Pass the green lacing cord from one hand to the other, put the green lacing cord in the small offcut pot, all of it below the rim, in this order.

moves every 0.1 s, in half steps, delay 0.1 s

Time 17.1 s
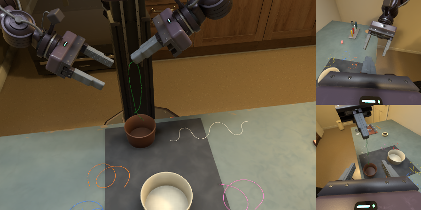C544 R462607392584553488486500401080e349550450 L479594390418555482479500598000e587569456

hold
hold
hold
hold
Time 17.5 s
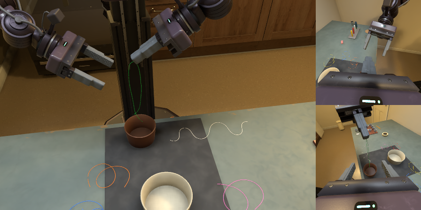C544 R462607392584553488486500401080e349550450 L479594390418555482479500598000e587569456

hold
hold
hold
hold
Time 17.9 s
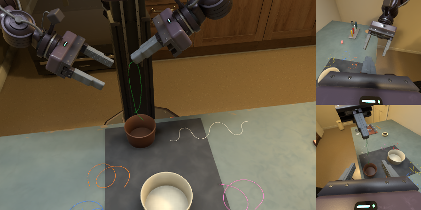C544 R462607392584553488486500401080e349550450 L479594390418555482479500598000e587569456

hold
hold
hold
hold
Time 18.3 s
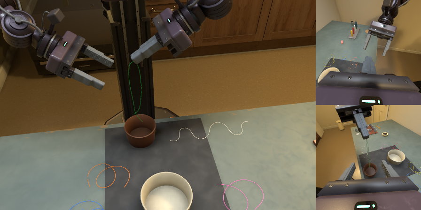C544 R462607392584553488486500401080e349550450 L479594390418555482479500598000e587569456

hold
hold
hold
hold
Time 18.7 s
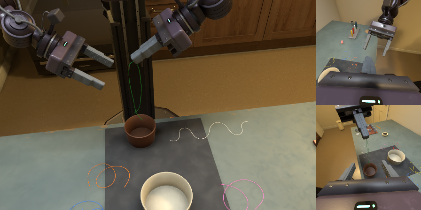C544 R462607392584553488486500401080e349550450 L479594390418555482479500598000e587569456

hold
hold
hold
hold
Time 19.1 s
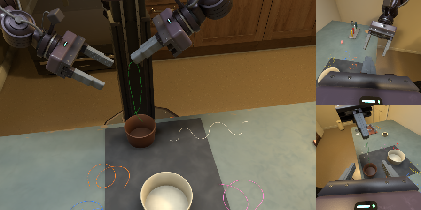C544 R462607392584553488486500401080e349550450 L479594390418555482479500598000e587569456

R512498502
R523498499
R542498495
R556498494
